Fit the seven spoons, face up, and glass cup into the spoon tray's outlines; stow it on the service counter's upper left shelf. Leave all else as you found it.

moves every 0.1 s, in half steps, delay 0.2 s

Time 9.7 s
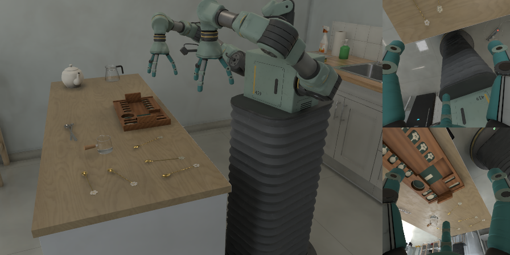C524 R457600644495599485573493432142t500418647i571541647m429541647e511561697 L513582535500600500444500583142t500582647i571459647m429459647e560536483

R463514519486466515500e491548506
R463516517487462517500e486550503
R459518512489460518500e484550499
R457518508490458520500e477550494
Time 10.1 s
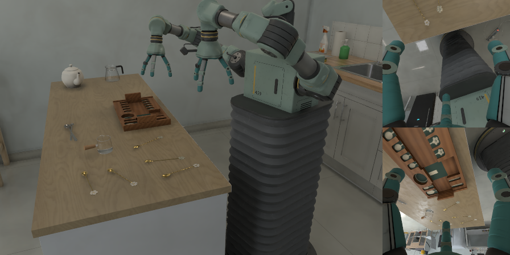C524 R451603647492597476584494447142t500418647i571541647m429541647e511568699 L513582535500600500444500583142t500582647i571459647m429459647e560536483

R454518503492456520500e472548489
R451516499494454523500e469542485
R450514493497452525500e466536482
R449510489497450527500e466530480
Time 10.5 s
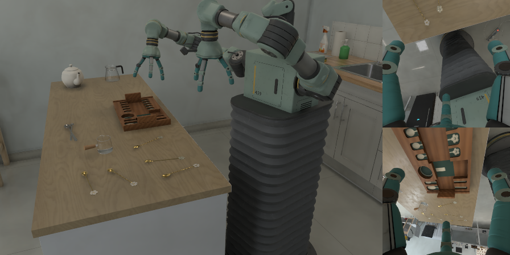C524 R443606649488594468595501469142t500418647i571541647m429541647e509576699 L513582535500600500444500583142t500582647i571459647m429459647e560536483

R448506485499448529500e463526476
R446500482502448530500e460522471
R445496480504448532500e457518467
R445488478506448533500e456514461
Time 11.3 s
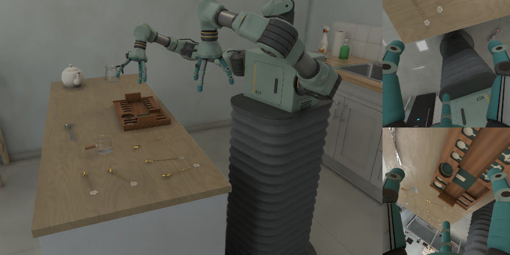C524 R425607644480590461592531524142t500418647i571541647m429541647e498583691 L513582535500600500443500583142t500582647i571459647m429459647e560536483

R445444488522446541500e464464460
R450440493523452538500e473460464
R457438498523456536500e478460470
R462436505525460534500e480458471
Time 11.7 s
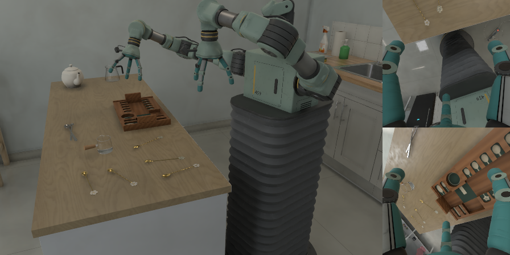C524 R415601641473589463573544552142t500418647i571541647m429541647e492579686 L513582535500600500444500583142t500582647i571459647m429459647e560536483

R467432510525462534500e483454475
R470432514526466532500e487454476
R473430519526468530500e494454479
R478430522526472528500e494454481
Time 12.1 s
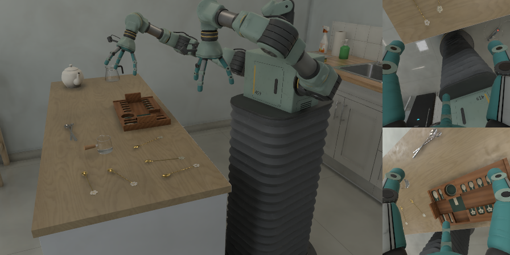C524 R408592642464588468549547573142t500418647i571541647m429541647e489573682 L513582535500600500443500582142t500582647i571459647m429459647e560535483

R482430526525474526500e499454484
R487432527525478524500e504456487
R489436528522480522500e504460489
R493440530522482520500e504464491
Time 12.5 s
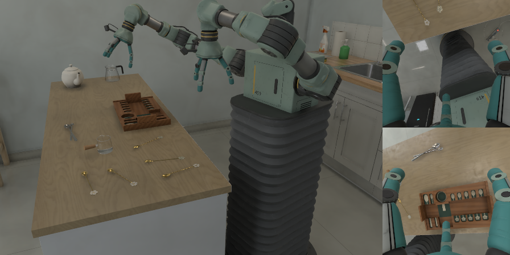C524 R404581646456586474529542586142t500418647i571541647m429541647e489566679 L513582535500600500443500583142t500582647i571459647m429459647e560536483

R495444529519486517500e506468491
R499450527519488515500e504470491
R500456524515490514500e503474493
R502462520514492510500e505478493
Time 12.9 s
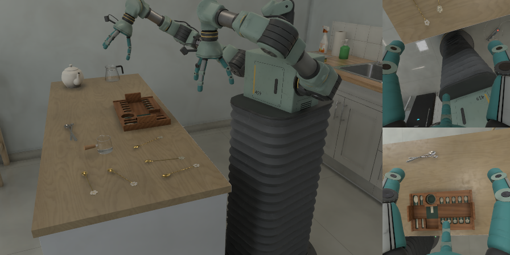C524 R402572651449584479517533593142t500418647i571541647m429541647e490560678 L513582535500600500444500583142t500582647i571459647m429459647e560536483

R503470518510494508500e503482495
R505476513507496507500
hold
R505490503
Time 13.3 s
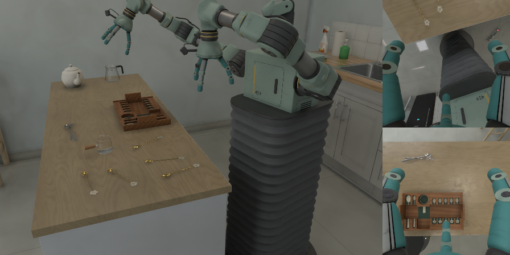C524 R401566655445582483510527596142t500418647i571541647m429541647e491556678 L513582535500600500443500583142t500582647i571459647m429459647e560536483

hold
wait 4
R508494499
R510494498
hold
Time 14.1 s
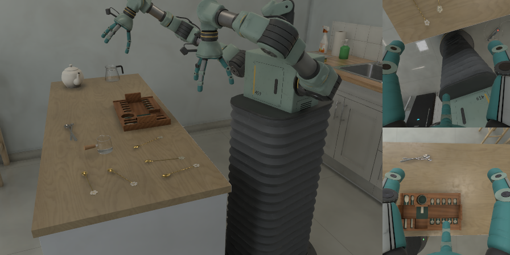C524 R401565656444581483510526596142t500418647i571541647m429541647e492555678 L513582535500600500444500583142t500582647i571459647m429459647e560536483

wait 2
R504496499
hold
L504498499500498502500t500496500i496502500m504502500
L504500489497484505500t500488500i489506500m511506500
L506502477494464509500t500488500i490506500m510506500
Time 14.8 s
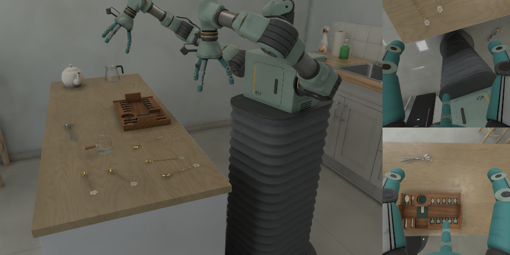C524 R402565656444581483510526596142t500418647i571541647m429541647e492555678 L513582535500600500444500583142t500582647i571459647m429459647e560536483

L507506460489436516500t500490500i491506500m509506500
L506508446488414523500t500494500i491506500m509506500
L507510438489400528500t500495500i490505500m510505500e522510467
L506512434492394532500t500495500i490505500m510505500
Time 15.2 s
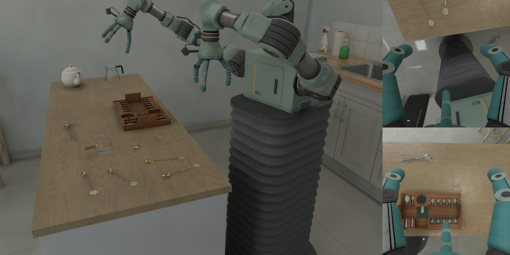C524 R402565656444581483510526596142t500418647i571541647m429541647e492555678 L513582532496600497431500572122t500569647i560466647m440466647e562536481

L506512434495392538500t500494500i492504500m508504500
L504512434498394541500t500492500i496502500m504502500
L504512434500394545500t500492500i497502500m503502500
L504512436502398544500t500501500i496503500m504503500
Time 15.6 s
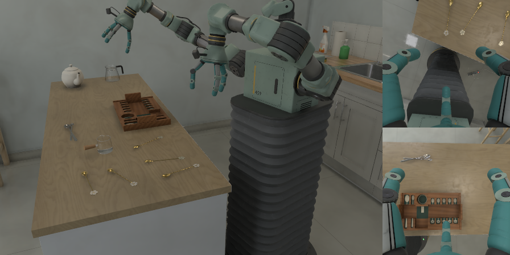C524 R402564655444581483509526596142t500418647i571541647m429541647e492555678 L513584521484598486404488524100t500562647i548472647m452472647e566537475

L506510444505414540500t500491500i482511498m518511498
L506506456504432534500t500497500i500500499m500500499
L505504473504458522500i501499500m499499500
Lt500501499i509495500m491495500
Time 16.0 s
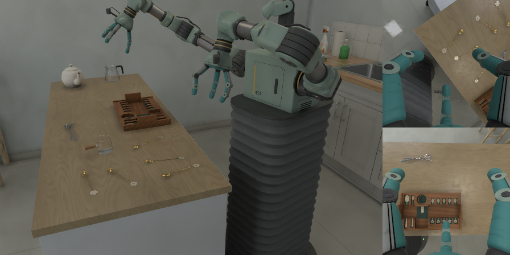C524 R402565656444581483510526596142t500418647i571541647m429541647e492555678 L513586510472593474412465469084t500556647i541476647m459477647e571540469

hold
Li503498500m497498500
hold
hold
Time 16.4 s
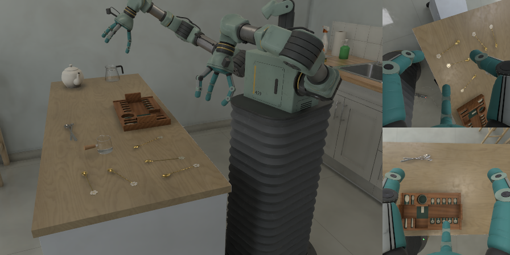C524 R402565656444581483510526596142t500418647i571541647m429541647e492555678 L513587507469590471422458453087t500553646i544475646m456475646e572541467

hold
hold
L506496499
L508494499
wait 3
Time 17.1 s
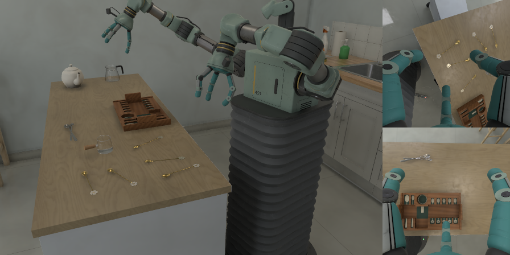C524 R402565656444581483510526596142t500418647i571541647m429541647e492555678 L513587507469590470422458453089t500553646i545474646m455474646e572541467

hold
L487516507506488501500t500493500i494504500m506504500
L470536514516472501500t500487496i489506496m511506496
L444568527529452501500t500488494i489506494m511506494e424572516
L425590534536436499500t500489491i489506489m511506489e407596524
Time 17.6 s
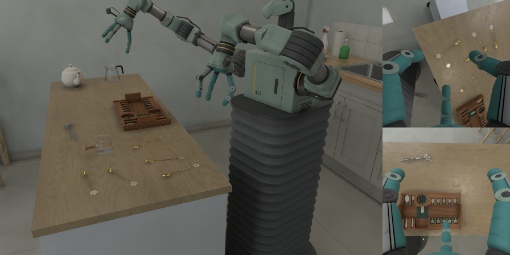C524 R402564656444581483510526596142t500418647i571541647m429541647e492555678 L513588507470591471424458450082t500549646i543476646m458476646e572541467

L412604541540424497500t500487490i489506490m511506490
L408610542540418495500t500489493i490506493m510506493
L408612542537416493500i491505497m509505497
L408612542533416490500
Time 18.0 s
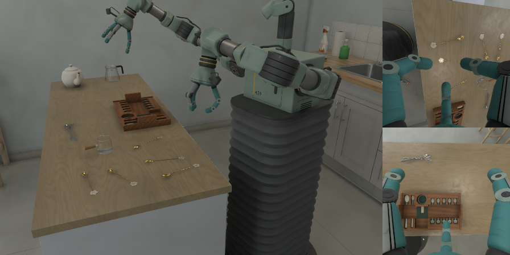C524 R401565655444581483510526596142t500418647i571541647m429541647e492555678 L500602513480596480447472420047t500532635i527484635m473484635e559554470

L412610541530418488500t500498499i495503499m505503499
L418608540526422487500t500495499i495503499m505503499
L431604533520436488500t500493500i496503500m504503500
L448596524515450491500t500495500i497502500m503502500
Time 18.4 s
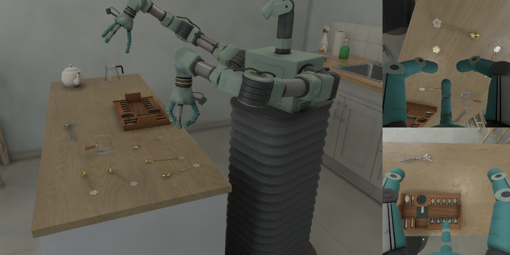C524 R402564656444581483510526596142t500418647i571541647m429541647e492555679 L485621520493599492489492401032t500526633i520488633m480488633e545571479

L470588514509470494500t500496500
L487582507t500500499i498501499m502501499
L498578502502494500500t500496498i493504496m507504496
L502574502t500499500i498501499m502501499
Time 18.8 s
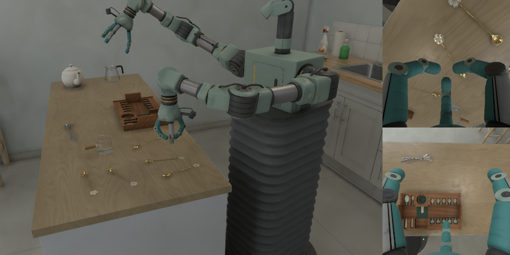C524 R401565656444581483510526596142t500418647i571541647m429541647e492555679 L477637525500600500516500401022t500520633i516491633m484491633e538585489

L504562499t500496498i495503497m505503497
L504548499t500500501i504498502m496498502
L504528499
hold
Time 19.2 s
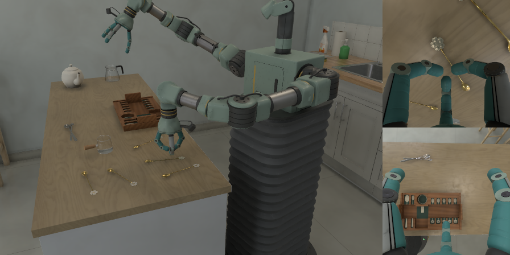C524 R402564655444581483510526596142t500418647i571541647m429541647e492555679 L476649525500600500517500402013t500517631i512493630m488493630e538593490

hold
hold
hold
L504500499
L504504499
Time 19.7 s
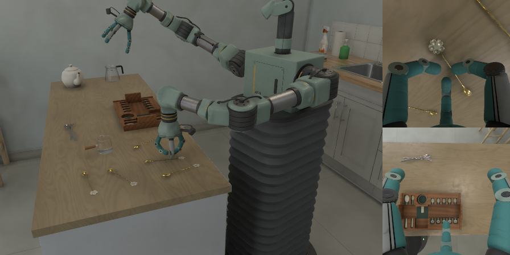C524 R402564656444581483510526596142t500418647i571541647m429541647e492555679 L476652525500600500517500401020t500518632i516491632m484491632e538596490

L504508499
L504514499
L504516499
L504516499
L504512499
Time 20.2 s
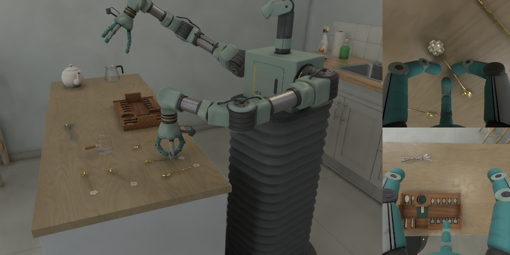C524 R402565656444581483510526596142t500418647i571541647m429541647e492555679 L476653525500600500517500401020t500518632i516491632m484491632e538597490

L504510499
hold
hold
hold
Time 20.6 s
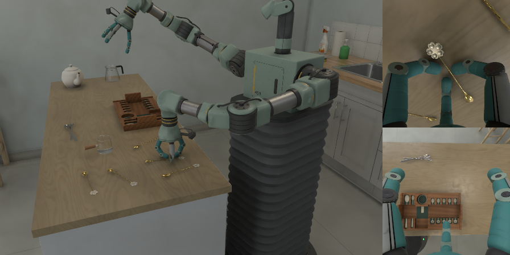C524 R402565656444581483510526596142t500418647i571541647m429541647e492555679 L476656525500600500517500401020t500518632i516491632m484491632e539599490

hold
Lt500501501
Li500500501
L504498501t500495501i496502501m504502501
hold
Li496502500m504502500
Lt500496500i495503500m505503500
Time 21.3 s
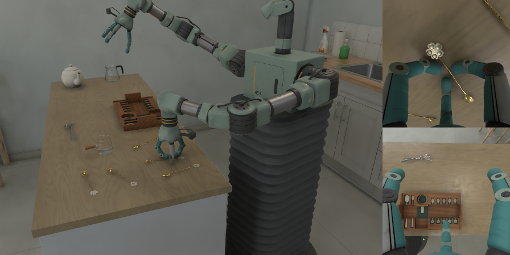C524 R402564656444581483510526596142t500418647i571541647m429541647e492555679 L476656525500600500517500401017t500516633i514492633m486492633e539599490

Lt500495500i495503500m505503500
hold
Lt500495500i495503500m505503500
Lt500500499i495503500m505503500
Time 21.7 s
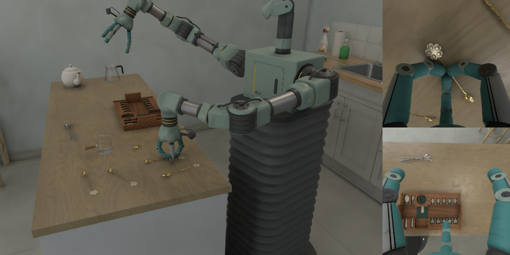C524 R402565656444581483510526596142t500418647i571541647m429541647e492555678 L476656525500600500517500401004t500510633i509495633m491495633e539599490

Lt500499499i499501499m501501499
L504500499498500500500t500497497i497502496m503502496
Lt500496497i496502495m504502495
Lt500496498
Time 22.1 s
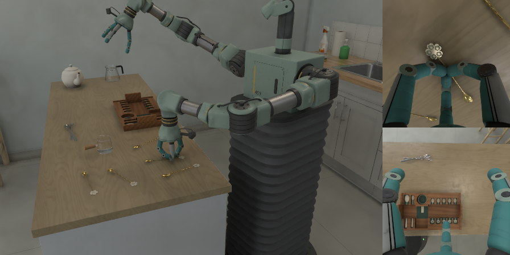C524 R402564656444581483510526596142t500418647i571541647m429541647e492555679 L476656525500600500517500401001t500509633i507496633m493496633e539598490

Li496503497m504503497
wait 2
R519502480485508495500t500508500i493496500m507496500 L502494500
R535510457467516486500t500512500i490494500m510494500 L502490500
R557520422442528474500t500511500i490495500m510495500 L504482499
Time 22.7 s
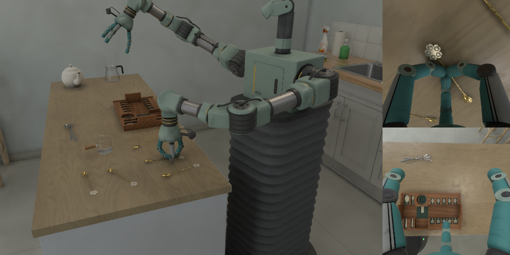C524 R402565656444581483510526596142t500418647i571541647m429541647e492555679 L476656525500600499517499401001t500508632i507495633m493495633e538598490

R575528399424536463500t500508499i491495499m509495499 L504470499
R586532382414540451500t500506500i491495500m509495500 L504434499502502502500
R591536377410542442500t500505500i491494500m509494500 L506400497505508503500
R592536373412540433500t500506500i490494500m510494500 L509386492512530512500
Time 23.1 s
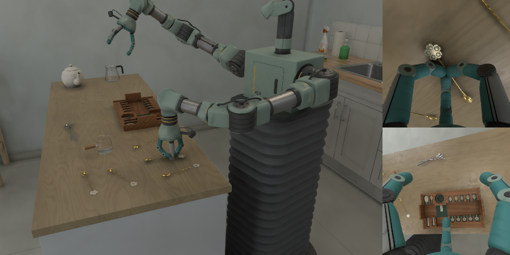C524 R408568645450581469525548584120t500432647i559534647m441534647e493560682 L476654525500600499517499401001t500508632i507495633m493495633e538597490

R592536373415540426500t500507500i490494500m510494500 L514398485522554522500
R592536371421536417500t500508500i490494500m510494500 L518418478531576533500
R591536369425532412500t500508500i490494498m510494498 L522432474532590543500
R591538369432526407500t500508500i490494494m510494494 L523440473532596553500
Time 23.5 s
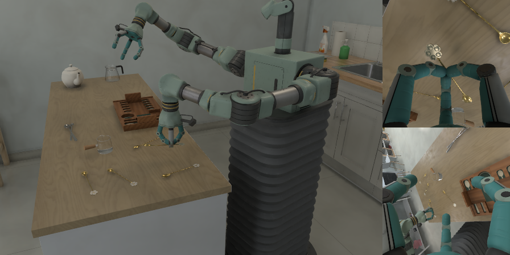C524 R422574624466573440561566545096t500439647i547527647m453527647e494571686 L477639524495600505504505400001t500508632i507495633m493495633e540588485

R590538369435522402500t500508500i490494490m510494490 L522442476528596562500
R590540371442518397500t500508500i489494488m511494488 L522444476523594569500
R590540371446512394500t500512494i490494491m510495491 L520444476518590574500e574560441
R588540372453506391500t500512491i491495496m509495496e480508479 L522446476515586581500
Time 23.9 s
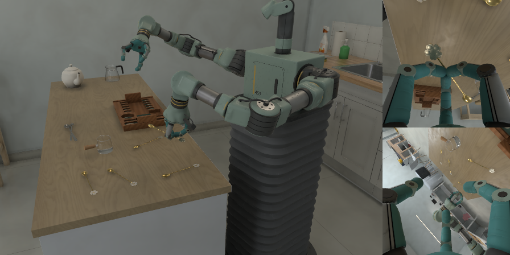C524 R437580602486556418592538510069t500449647i534519641m466519641e496577689 L479628521478593530452517414001t500508632i507495633m493495633e552592470

R588540370459500388500t500511488i491495499m509495499e467502467 L522446476512582585500
R587540368465494387500t500512491i495497500m505497500e454498452 L522446476507576592500
R587542366470488385500t500509495i495497500m505497500e441502434 L520446476504568597500
R587544368477482386500t500507498 L520446476501560602500
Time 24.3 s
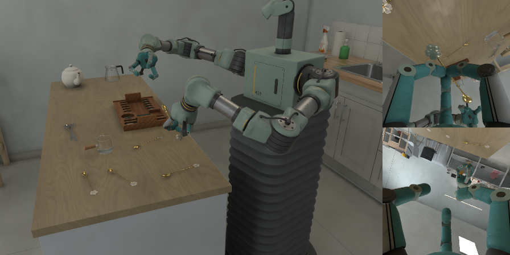C524 R452586581509532406598480503042t500464638i522513633m478513633e494580687 L482619518462575554414493449001t500508632i507495633m493495633e564602461

R585544368481476388500t500505500 L520448476497554606500
R587542368485468389500t500505500 L520448476494548611500
R587540368490460392500t500503500 L518448478493540613500
R587538368495452395500t500504499i497498498m503498498 L518448478491532616500
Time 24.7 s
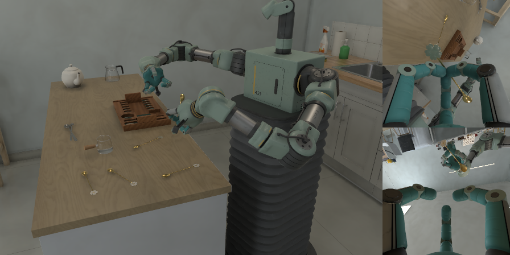C524 R466592559530505405567427517028t500475633i517510633m483510633e484581676 L484610514450550571418446481001t500508632i507495633m493495633e574612457

R586536370498450401500t500503500i500500499m500500499e437568327 L518450478491522614500
R578524384499456421500i501501500m499500500e457562345 L517456481492514599500
R569510400502466445500e471542369 L515464485495508580500
R557492422500480469500e484524405 L511476492495504552500
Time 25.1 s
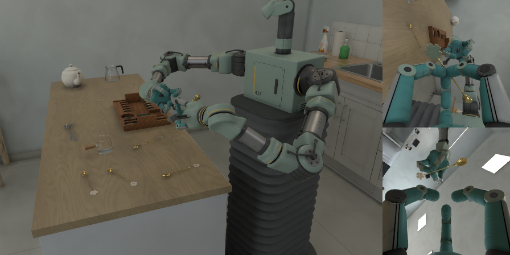C524 R480599538547477415508405530022t500479632i516509632m484509632e471591652 L486601511444518581464407496001t500508632i507495633m493495633e581625459

R549482438
R538480454
R528480466 L502496502
R517486481
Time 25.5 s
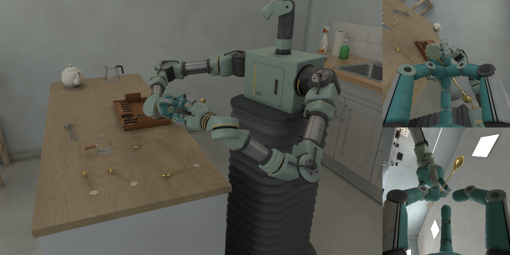C524 R489599523552464423480407529024t500480633i517510632m483510632e467596635 L488596509444500583499400500001t500508632i507495633m493495633e582632462

R510492490
hold
hold
hold
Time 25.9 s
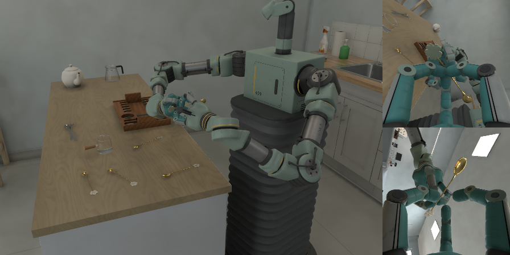C524 R493597518552464423479407529024t500480633i517510632m483510632e467596631 L488596509444500583500400500001t500508632i507495633m493495633e582632463

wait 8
R500498502 L503496504
hold
hold
hold
hold
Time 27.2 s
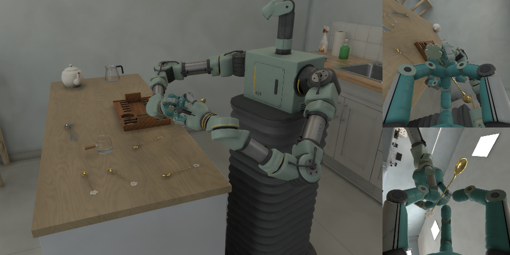C524 R493597518552464423480407529024t500480633i517510632m483510632e467596631 L488596509444500583500400500001t500508632i507495633m493495633e582632463

R504494497
R507492493
R512488488
R515486483
R517486481500498502500
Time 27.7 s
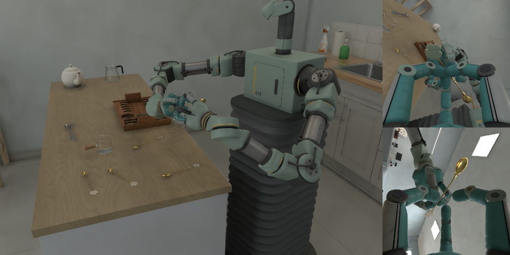C524 R493596518552464423480407529024t500480633i517510632m483510632e467596631 L488596509444500583500400500001t500508632i507495633m493495633e582632463

R516484479
R515486483
R512490488 L502498502
R507492495
